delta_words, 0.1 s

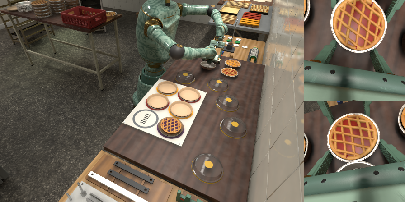R 473 774 1364, 32 70 64, 90 -1 -44, 110. L 515 773 1446, -22 87 -45, -89 0 45, 80. Base. Camera 790, 0 66 75, 100 0 0

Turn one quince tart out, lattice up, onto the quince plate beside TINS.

R right 1 down 1 away 2 cw 1 open 1 L right 0 B500500500
